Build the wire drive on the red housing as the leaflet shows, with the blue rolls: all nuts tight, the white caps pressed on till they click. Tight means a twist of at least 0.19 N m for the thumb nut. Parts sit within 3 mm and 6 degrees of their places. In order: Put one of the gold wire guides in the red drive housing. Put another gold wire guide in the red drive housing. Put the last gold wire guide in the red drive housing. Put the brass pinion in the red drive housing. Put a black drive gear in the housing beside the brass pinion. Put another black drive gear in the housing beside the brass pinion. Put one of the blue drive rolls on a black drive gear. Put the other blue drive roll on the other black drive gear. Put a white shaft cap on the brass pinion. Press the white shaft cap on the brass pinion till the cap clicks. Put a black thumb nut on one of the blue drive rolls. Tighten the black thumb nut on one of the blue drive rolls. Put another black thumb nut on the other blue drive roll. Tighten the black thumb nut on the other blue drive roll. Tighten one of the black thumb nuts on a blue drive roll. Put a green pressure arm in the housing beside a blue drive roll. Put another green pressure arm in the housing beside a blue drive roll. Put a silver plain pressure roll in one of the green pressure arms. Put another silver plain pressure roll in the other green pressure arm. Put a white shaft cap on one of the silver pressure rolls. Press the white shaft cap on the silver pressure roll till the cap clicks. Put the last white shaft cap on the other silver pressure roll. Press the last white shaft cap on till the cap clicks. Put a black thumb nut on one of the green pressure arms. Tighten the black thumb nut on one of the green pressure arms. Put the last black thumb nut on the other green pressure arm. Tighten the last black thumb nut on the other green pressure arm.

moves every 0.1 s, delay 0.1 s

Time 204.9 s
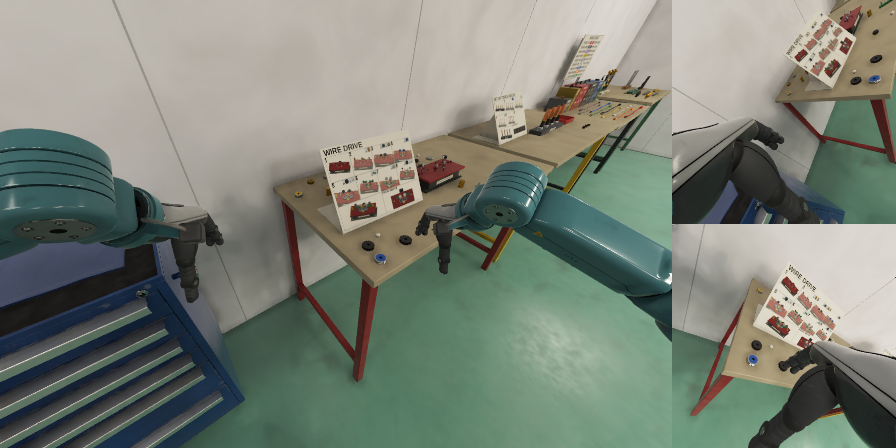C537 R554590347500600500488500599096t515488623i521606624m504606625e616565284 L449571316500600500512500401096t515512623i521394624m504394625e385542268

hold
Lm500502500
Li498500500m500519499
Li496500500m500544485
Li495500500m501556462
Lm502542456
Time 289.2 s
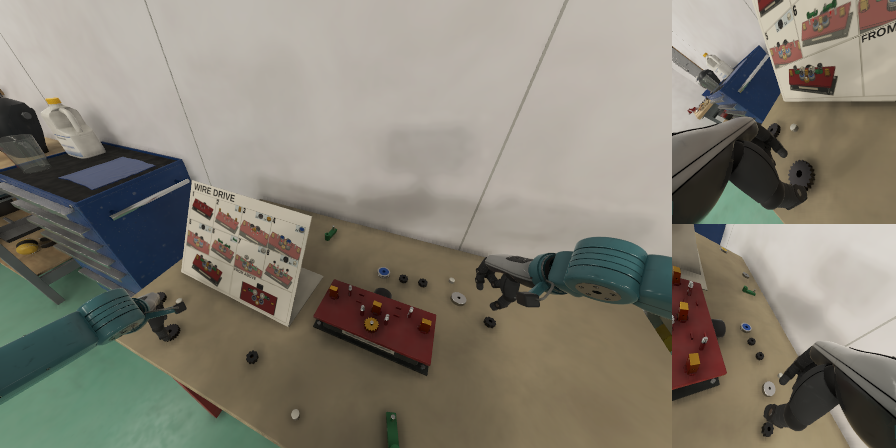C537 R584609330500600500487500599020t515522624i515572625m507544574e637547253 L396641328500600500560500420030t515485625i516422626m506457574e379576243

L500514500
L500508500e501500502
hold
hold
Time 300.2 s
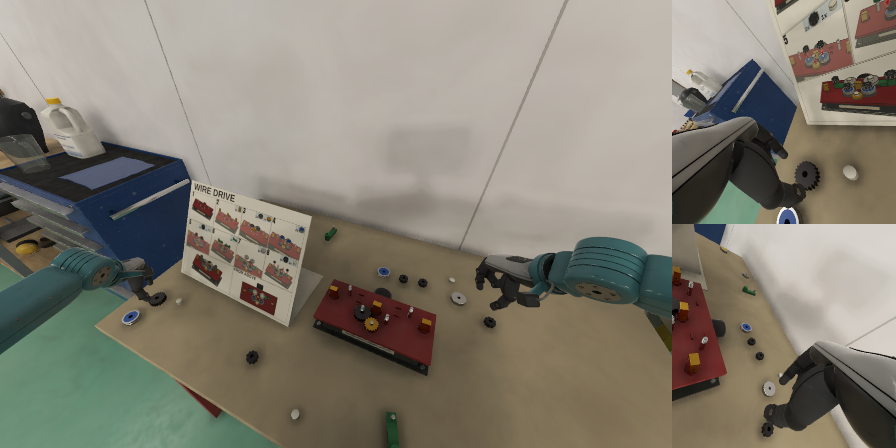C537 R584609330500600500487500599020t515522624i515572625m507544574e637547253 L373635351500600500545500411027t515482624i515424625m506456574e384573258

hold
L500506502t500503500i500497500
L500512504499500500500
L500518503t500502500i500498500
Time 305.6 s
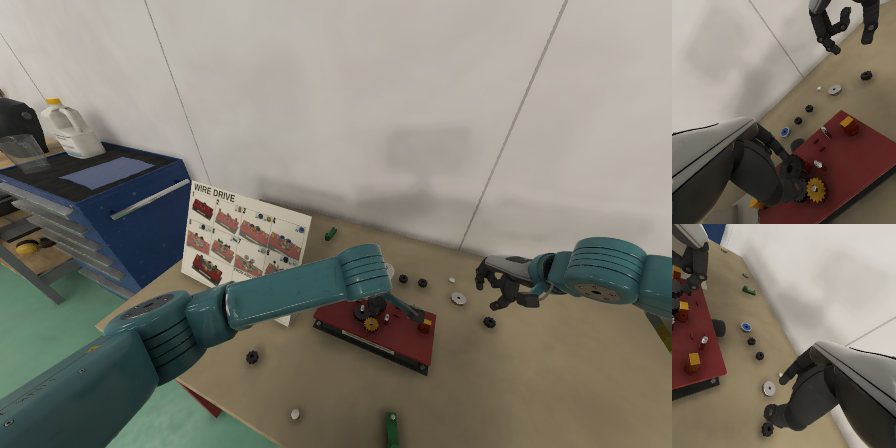C537 R584609330500600500487500599020t515522624i515572625m507544574e636547253 L527614328499600499462499408019t515477624i516430625m506455563e445577289

L512515498500501499500e507489504
L503513499e500494503
L499507500
hold
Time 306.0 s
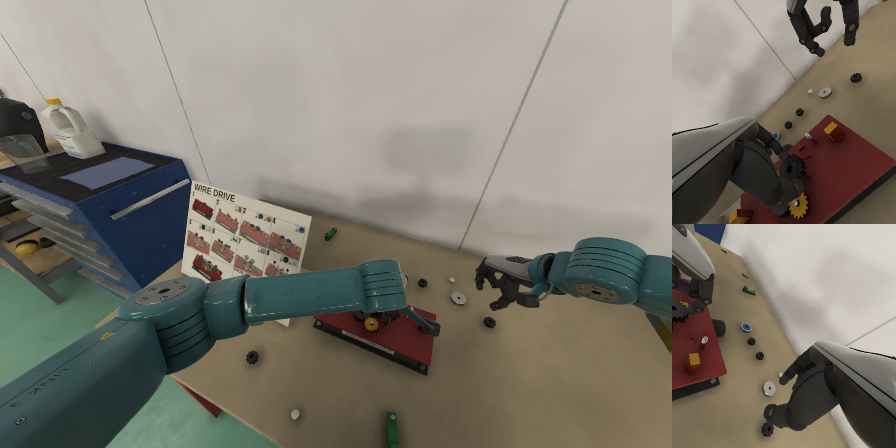C537 R584609330500600500487500599020t515522624i515572625m507544574e637547253 L532620328499600499461499408019t515477624i516430625m506455563e450572291

hold
L500500500
hold
Lt503481495
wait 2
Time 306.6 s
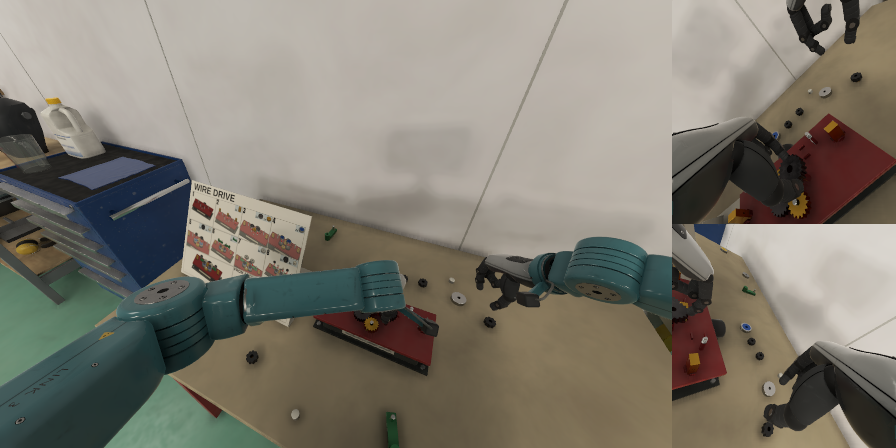C537 R584609330500600500487500599020t515522624i515572625m507544574e637547253 L532620328500600499461499408019t516477624i516430625m506455563e450572291

L501501500501500500500
L501504500501500501500
L501506499501500501500
L500508500
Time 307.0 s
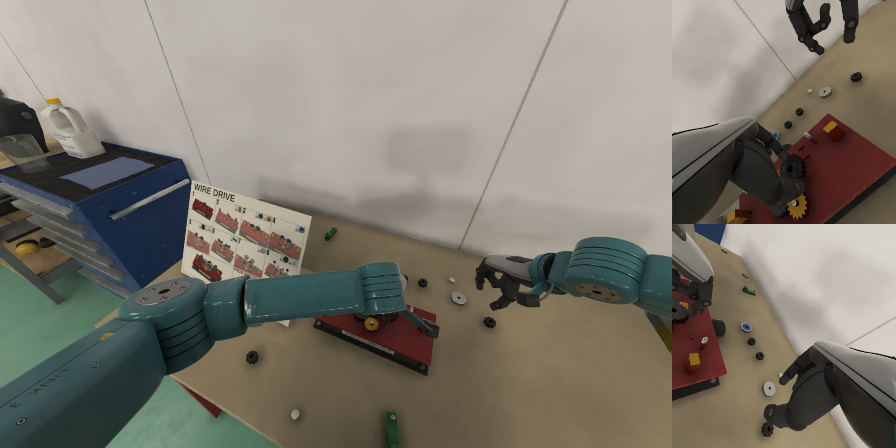C537 R584609330500600500487500599020t515522624i515572625m507544574e637547253 L532621328499600500461500408019t517477624i516430625m506455563e450572291

L500510500
L499512500
L500508500
hold
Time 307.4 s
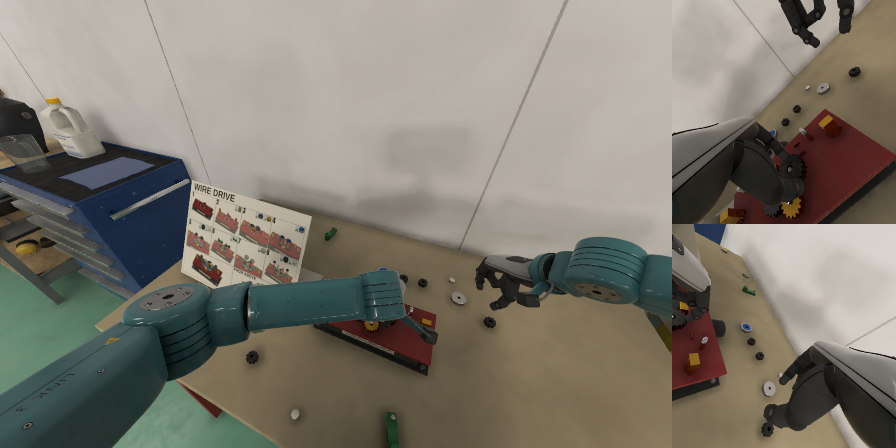C537 R584609330500600500487500599020t515522624i515572625m507544574e637547253 L532625328499600500460500408019t517477624i516430625m506455563e451574290

hold
hold
L500505500
L500511500
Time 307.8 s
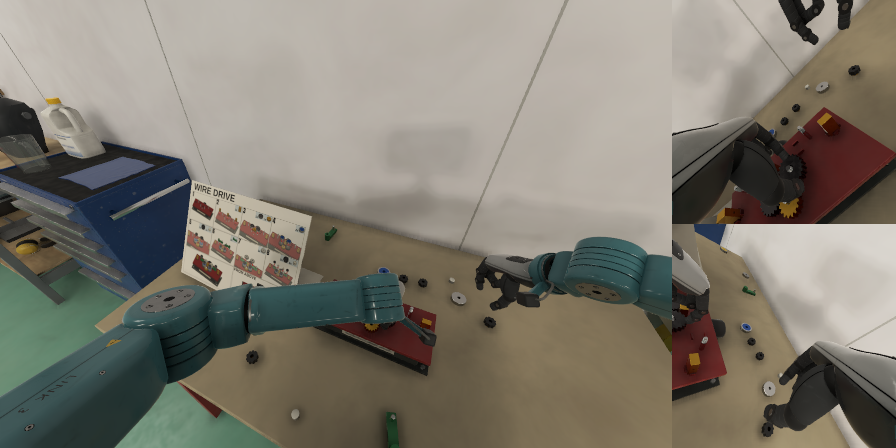C537 R584609330500600500487500599020t515522624i515572625m507544574e637547253 L532626328499600501461500408019t516477624i516430625m506455563e451574290

L500513500
L500510500
L500506500
hold
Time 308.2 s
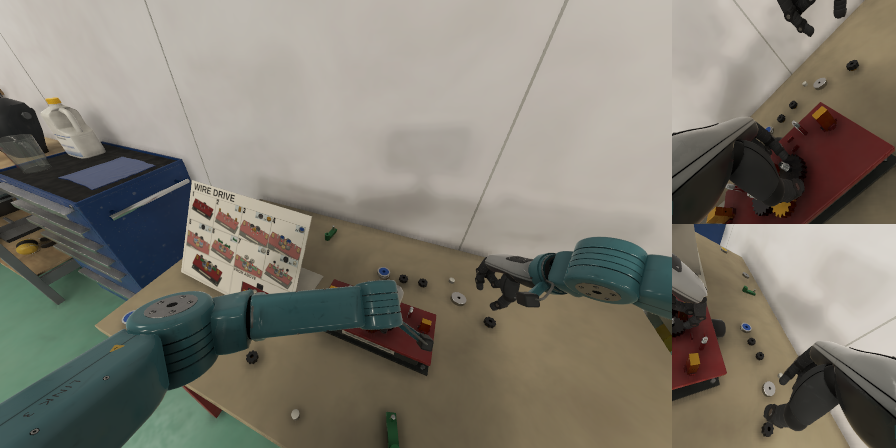C537 R584609330500600500487500599020t515522624i515572625m507544574e637547253 L532630328499600501461500408019t517477624i516430625m506455563e451577289

hold
R494502507t500494500i500506500 Lt501490498i501510498
R486503516t500493500i500507500 Lt500501500i500501500
R477504527 Li500499500
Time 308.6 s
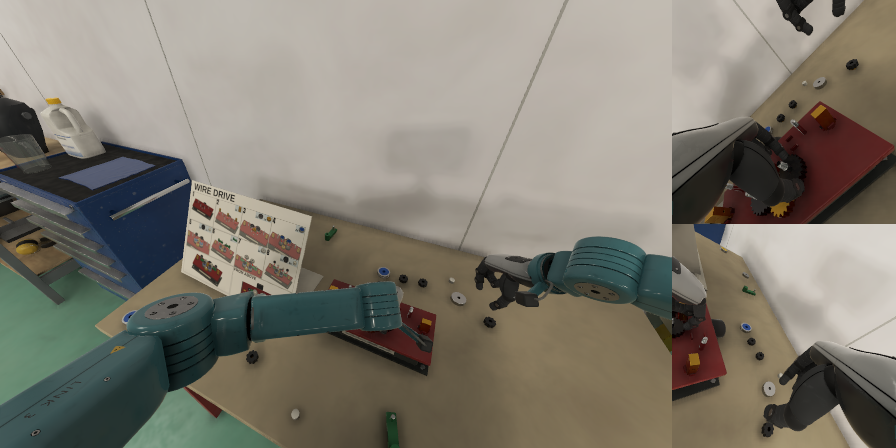C537 R583609331500600500487500599022t515521624i515573625m507544574e636549254 L532631328499600501461500408019t517477624i516429625m506455563e451577289

R471505534 L500499500t500502500i500499500
R466507538 L500492500t500502500i500498500
R463508541 L498481500500499500500t500502500i500498500
R462509541e459528542 L488471498500498500500t500502500i500498500e486486508
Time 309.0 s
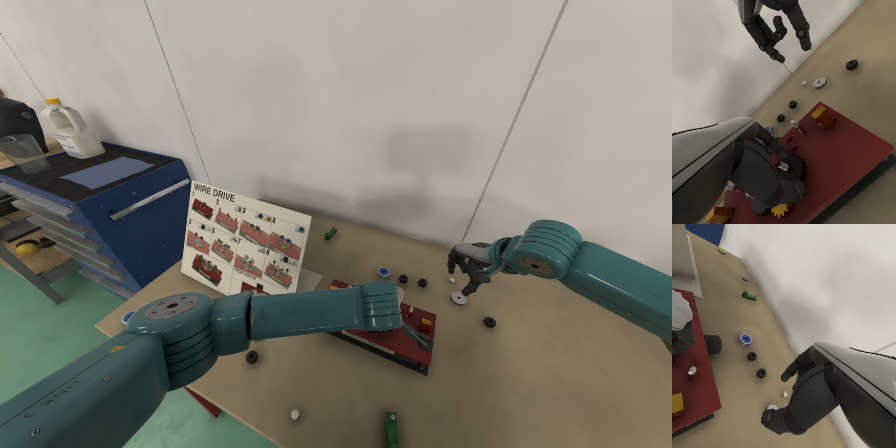C537 R572611344500600500487500599031t515515624i515579625m507544574e626570267 L532630328499600501461500408023t516479624i516427626m506455563e451576289

R463510541e459519539 L476466497500497500500t500502500i500498500m500501505e475484509
R464512541e458514535 L463469495500496500500t499502500i499499500m500502507e464487506
R465515540 L454476494500495500500i499499500m500501509e457491502
R466519539501501500500 L449483493499495500500m500500506
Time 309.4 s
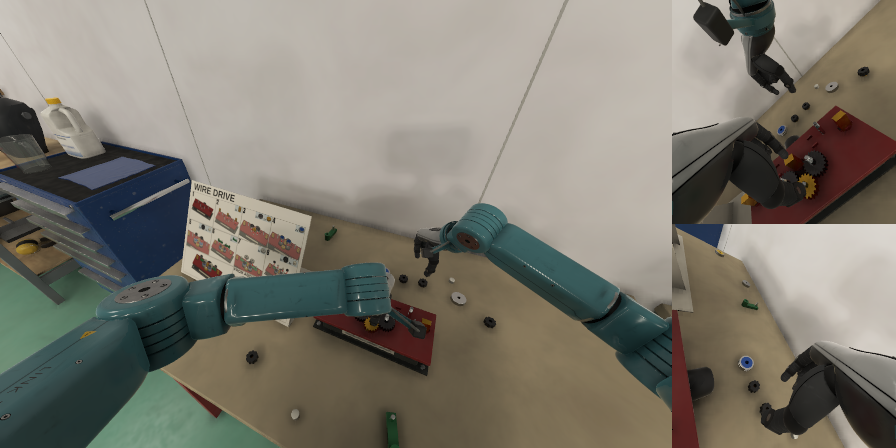C537 R556615361500600499487501599031t515515624i515579625m507544574e608580284 L523617326499600501464501407026t516481624i516425626m506457567e441571292

R468524537 L447487493499495500500m500499504
R473531531 L446490492499494500500
R481535523 L445493492500493501500
R490532512 L445495492500493501500m500500501e453494483
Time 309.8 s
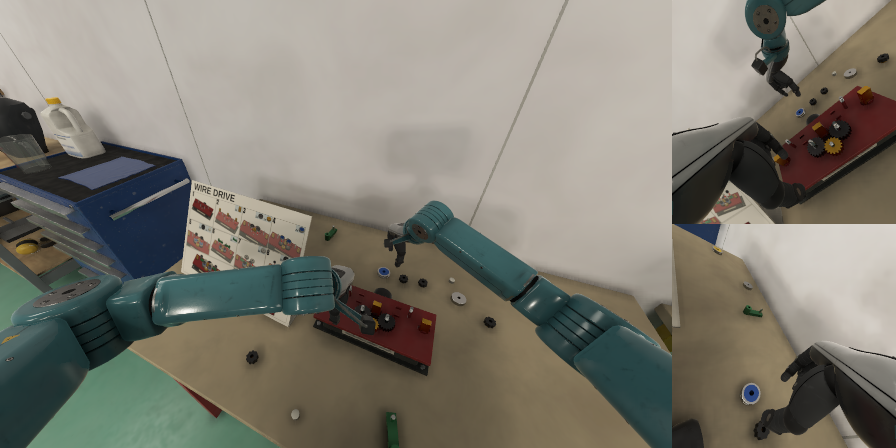C537 R543625375500600499488501599031t515515624i515579625m507544574e590583294 L502611323500600501472501404027t515482624i515425626m506456573e422570289

R498524505 L446496492499493501500e453492480
R501514501 L446496492499493500500e455492476
R502506500 L446497492499493500500e456493472
L445498492499493500500e457491468
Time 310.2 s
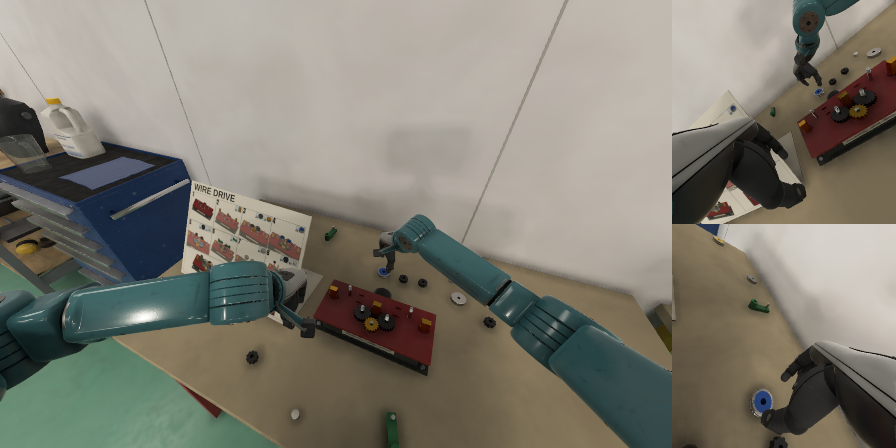C537 R540635379500600500488500599031t515515624i515579625m507544574e584586294 L479609320500600501481501402027t515482624i515424626m506456574e402567280

L445499493500492500500e460490465
L446499493500492500500e463489462
L446499492500493501500e465487459
L446500492499493501500e468485457
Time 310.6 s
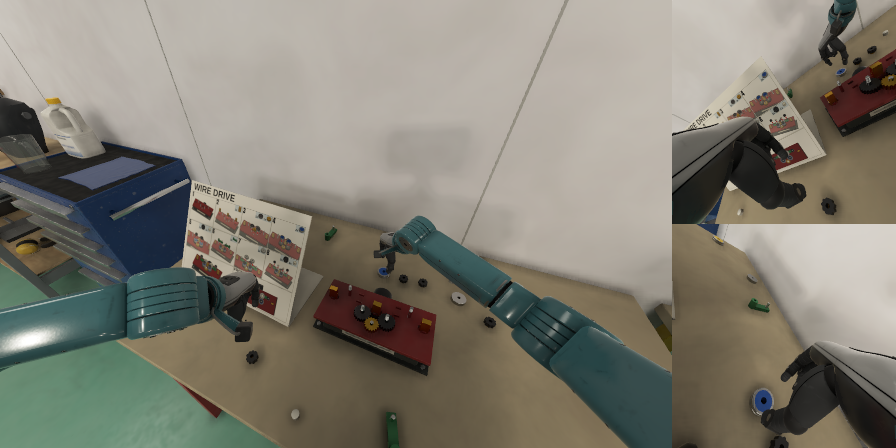C537 R540635379500600500488500599031t515515624i515579625m507544574e584586294 L456608316500600501492501400027t515482624i515424626m506456574e385563265

L446501492499493500500e472483455
L446500493500493500500
L446500492500494500500
L446501492500495500500
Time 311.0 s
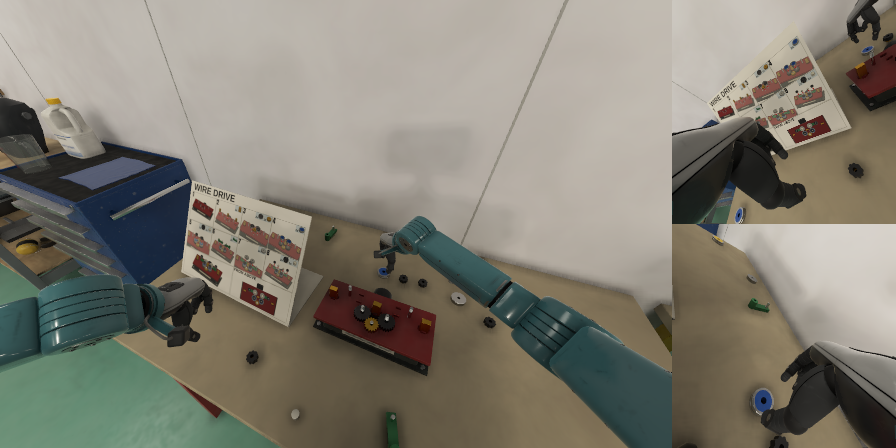C537 R540635379500600500488500599031t515515624i515579625m507544574e584586294 L434608313500600500502500400027t515482624i515424626m506456574e373557246

L446501493500495500500
L449501493500495500500
L454501494500496500500
L464501495
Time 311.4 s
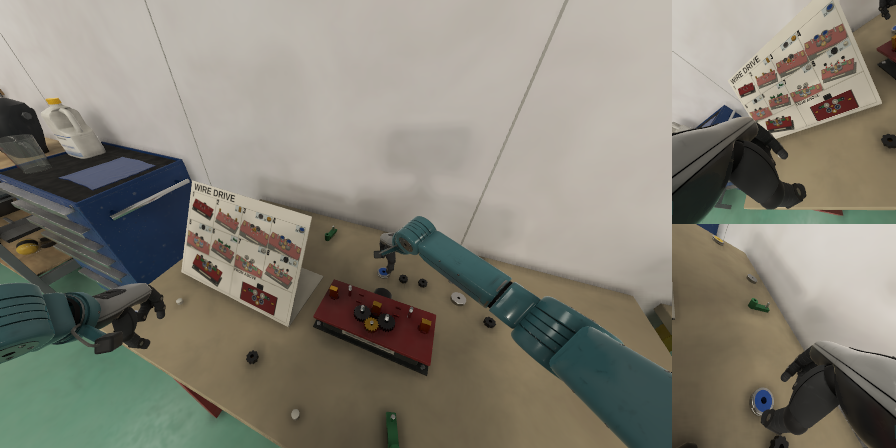C537 R540636379500600500488500599031t515515624i515579625m507544574e584586294 L412609309500600500509500400027t515482624i515424626m506456574e368549228

L475501496500498500500
L488501498
L496500500
hold
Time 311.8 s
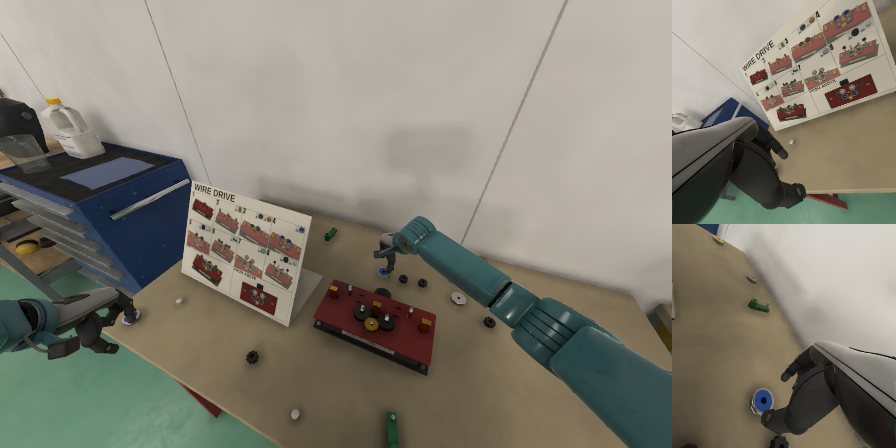C537 R540635379500600500488500599031t515515624i515579625m507544574e584586294 L401609308500600500512500401027t515482624i515424626m506456574e368545221

hold
hold
R500506501
R500513502
R500519501
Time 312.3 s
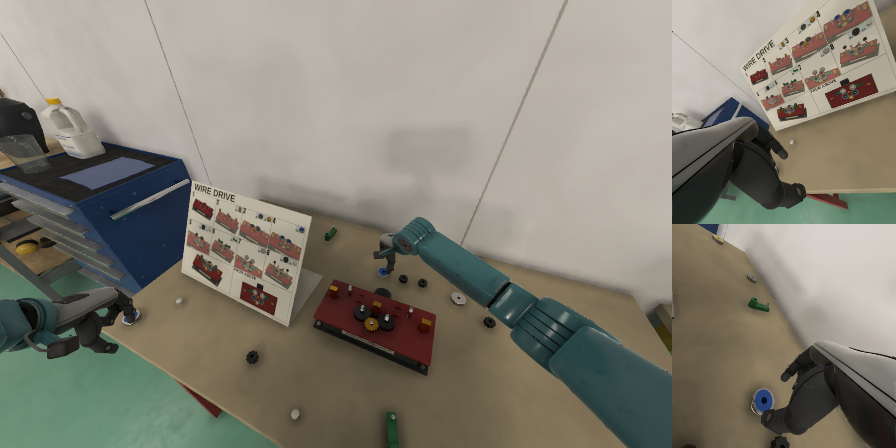C537 R540637379500600500488500599031t515515624i515579625m507544574e584586294 L400609308500600500512500401027t515482624i515424626m506456574e368545221

R499520500
R499518500
R500513500
R500507500
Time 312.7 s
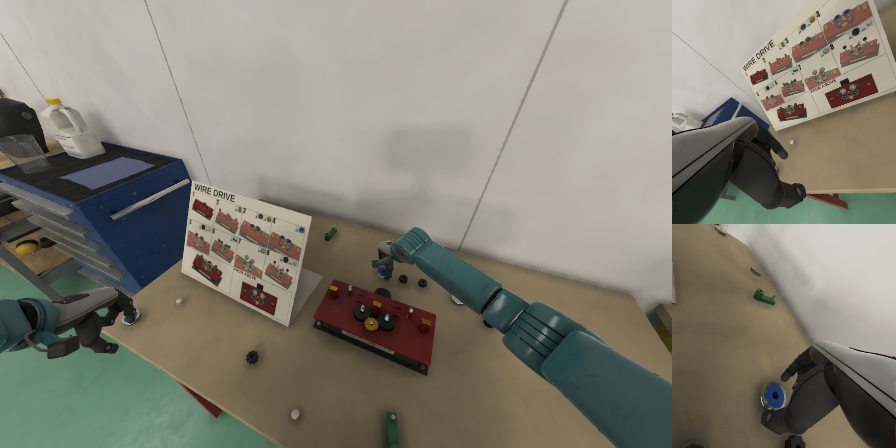C537 R540645379500600500488500599031t515515624i515579625m507544574e581588294 L401609308500600500512500401027t515482624i515424626m506456574e368545221

R500503500
hold
R500500500
hold
Rt500506500i500495500
hold
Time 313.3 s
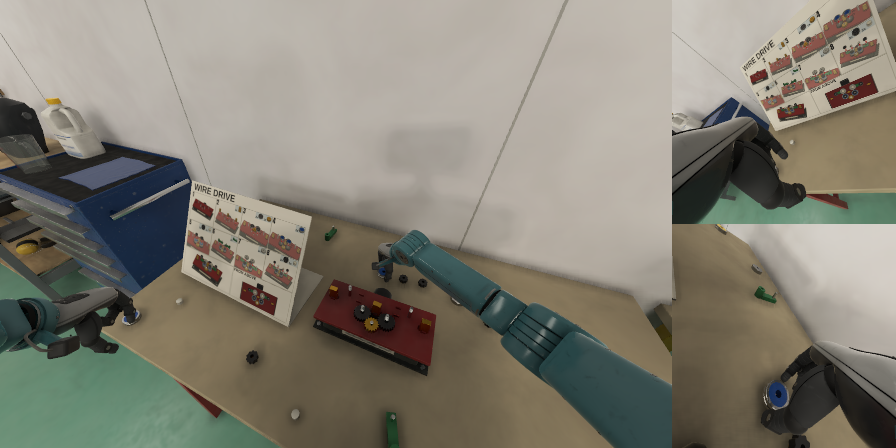C537 R540646379500600500488500599031t515515624i515579625m507544574e581589293 L401609308500600500512500401027t515482624i515424626m506456574e368545221

Ri500495500
Rt500504500i500495500
Rt500498500i500495500
Rt500499500i500499500
Rt500507499i501493499m500500499
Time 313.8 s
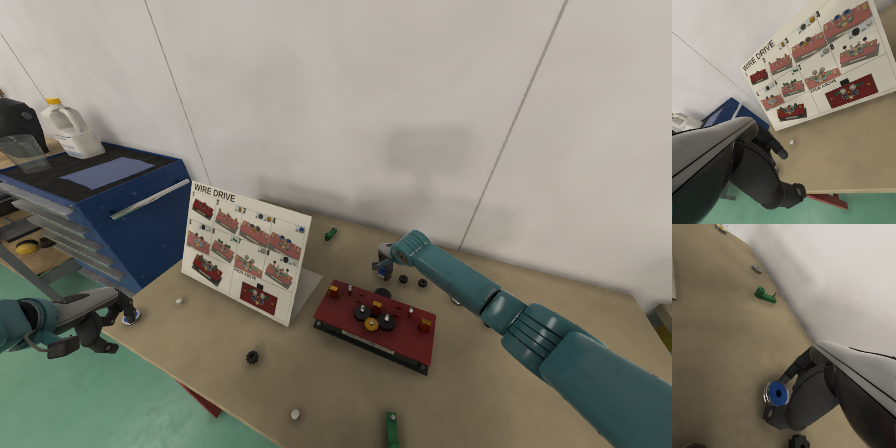C537 R540646379500600500488500599023t515520624i515572626m507544574e581589293 L401609308500600500512500401027t515482624i515424626m506456574e368545221

Rt501516497i502486496m500500497
Rt501520496i502481495
Rm500500497
R500495500t501520495i502481495m500500497
R500486500m500500497
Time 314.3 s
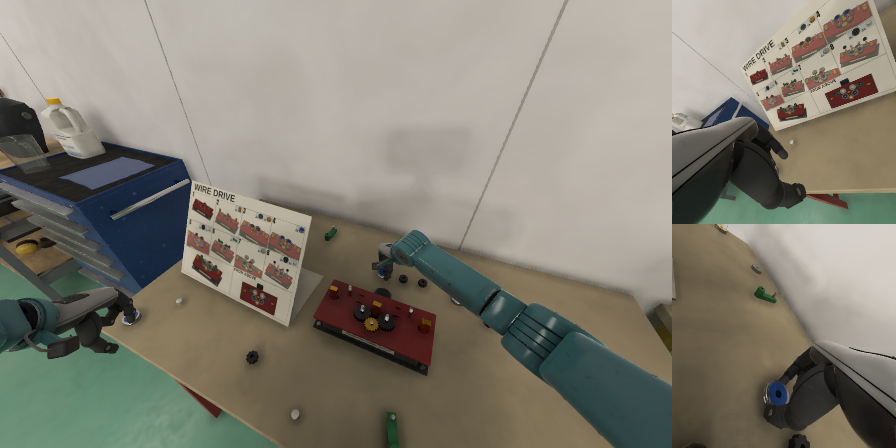C537 R540646379500600500488500599020t515522624i515570625m507544571e581589293 L401609308500600500512500401027t515482624i515424626m506456574e368545221

R498474496m500500497
R494464488m500500497
R489460478e517494498
R484463468m500500497
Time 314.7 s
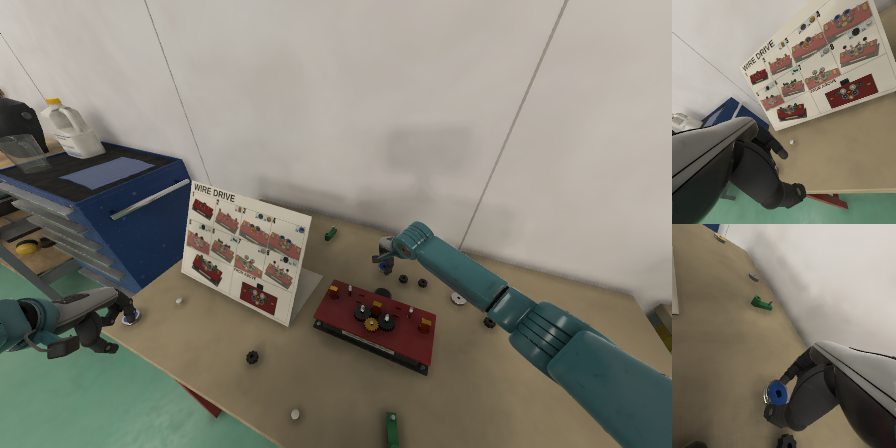C537 R539636377500600500488500599020t515522624i515570625m507544567e584587293 L401609308500600500512500401027t515482624i515424626m506456574e368545221

R481470461
R479476457
R478480455m500501498
R477484453
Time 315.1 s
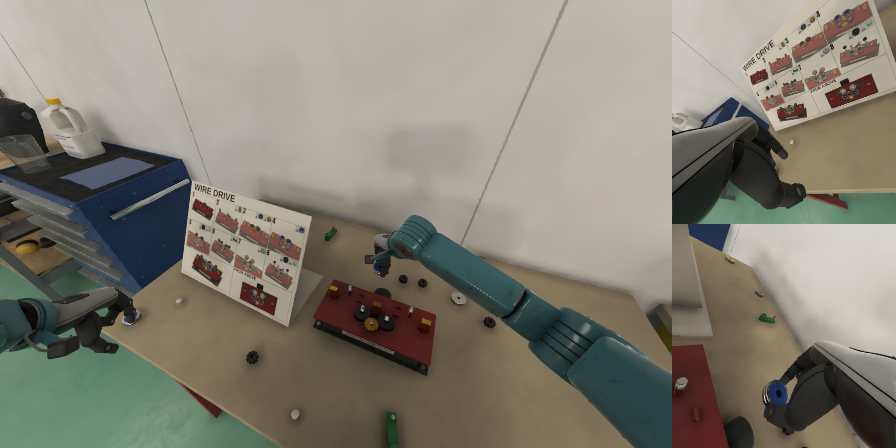C537 R532623362500600501488499599020t515522624i515570625m507544564e590587290 L400609308500600500512500401027t515482624i515424626m506456574e368545221

R476487452
R476490453
R479494459e493507498
R484500468
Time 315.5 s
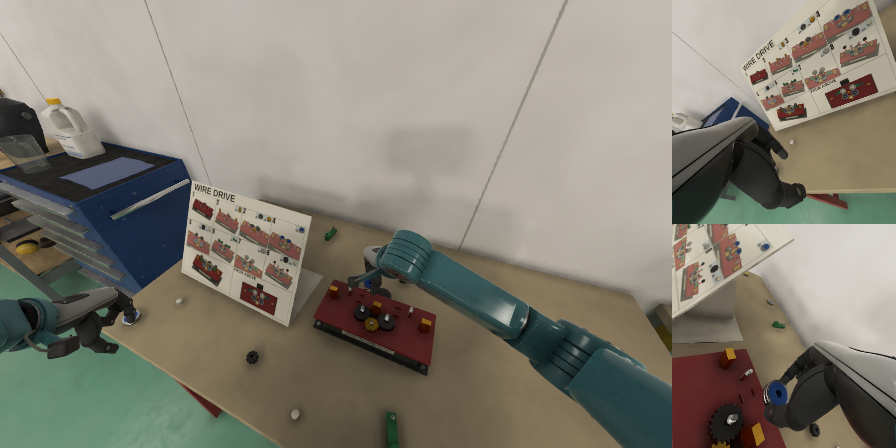C537 R522617343500600501488499599020t515522624i515570625m507545563e589591288 L401609308500600500512500401027t515482624i515424626m506456574e368545221

R490505480 L500500500
R495510491
R499510497
R500506500
